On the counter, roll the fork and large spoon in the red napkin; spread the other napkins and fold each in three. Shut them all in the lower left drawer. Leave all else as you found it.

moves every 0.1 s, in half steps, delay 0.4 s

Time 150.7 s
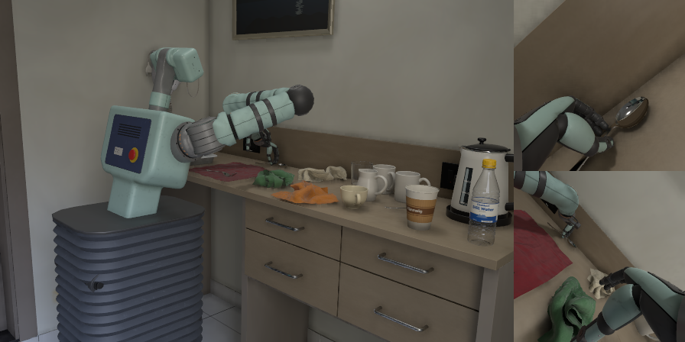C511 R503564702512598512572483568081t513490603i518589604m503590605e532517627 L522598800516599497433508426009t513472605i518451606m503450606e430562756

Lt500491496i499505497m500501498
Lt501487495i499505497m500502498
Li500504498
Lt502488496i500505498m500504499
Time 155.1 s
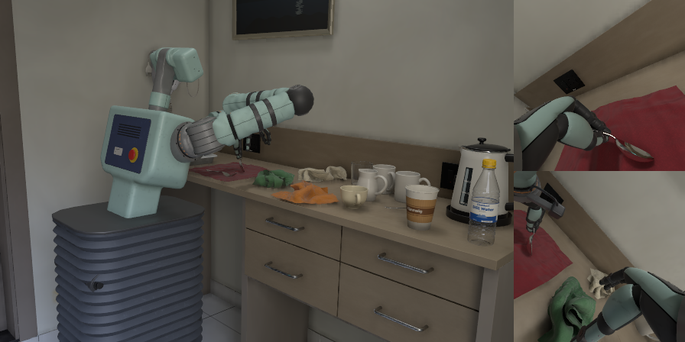C511 R503564702512599512572483568081t513490603i518589604m503590605e532517627 L482585762524597502472509404000t510463603i517461604m503458605e401571769

L481498484e500470506
L491496492498498501500
Lt505492498i500506498m501503499
Lt505495499i501503499m501502499
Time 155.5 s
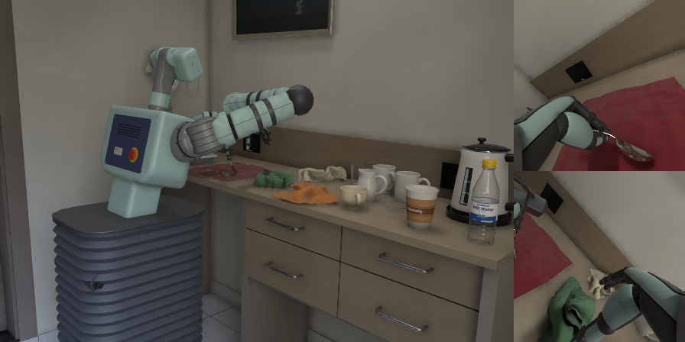C511 R503564702512598512572483568081t513490603i518589604m503590605e532517627 L473585754526597503480508402000t510463603i517461604m503458605e399558773

Lt505496499i501502499
hold
hold
L502496499t504495499
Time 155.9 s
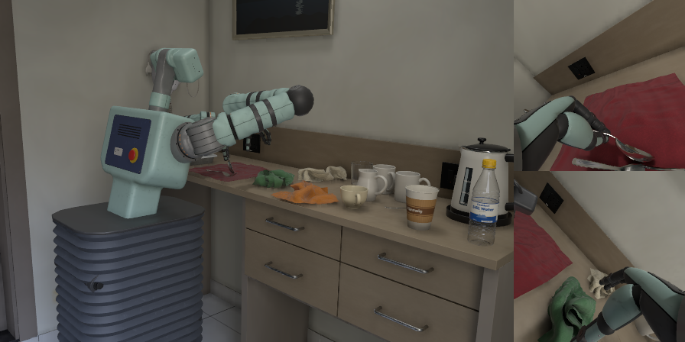C511 R503564702512599512572483568081t513490603i518589604m503590605e532517627 L472585753525597502481507402000t509464604i517462604m503458605e398556773

L503496497
hold
Lt504494498
hold
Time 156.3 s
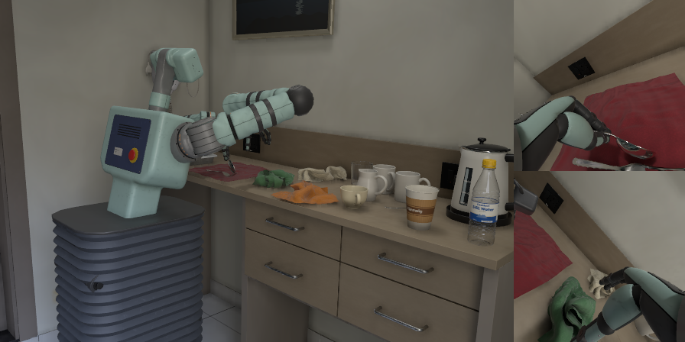C511 R503564702512598512572483568081t513490603i518589604m503590605e532517627 L472585752525597502481507402000t510465604i518462604m504458605e398556773

hold
L499498496i500502499
L500500494e502498499
L502500490499502498500e502500499
